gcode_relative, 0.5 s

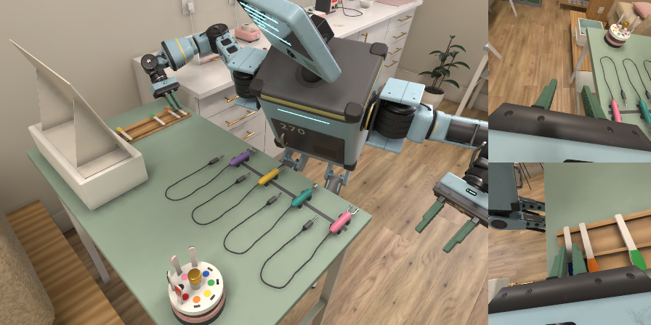R 137 -558 25, 19 72 -66, 97 -25 -1, 11. L 475 401 172, 69 -32 -65, -43 -90 0, 47. Base. Camera 1007 271 685, -67 -39 -63, -50 86 0

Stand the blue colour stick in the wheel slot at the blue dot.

T1 G91 G1 X30.9 Y26.5 Z35.9 A-4.1 B-5.9 C4.0 S0.0
